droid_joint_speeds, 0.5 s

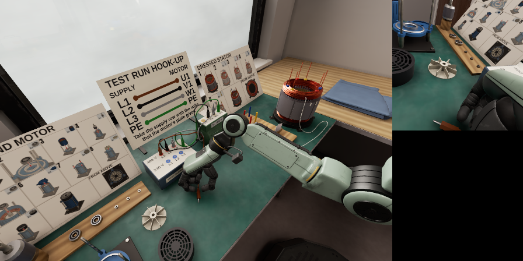R joints -11 10 94 35 -82 -29, 536 237 810, -22 21 -95, 67 74 1, 7, tips 22 37 129, 24 75 130, 8 52 89, -13 48 79. Torso joints 656. Camera 272 431 1362, 60 -47 -65, -66 -75 -7

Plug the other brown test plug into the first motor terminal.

[0.00, 0.02, -0.10, 0.05, 0.01, -0.08, 1.00, 0.000, 0.008, 0.000, 0.002, -0.016, -0.001, 0.000, 0.000, 0.000, 0.000, 0.000, 0.000, 0.000]
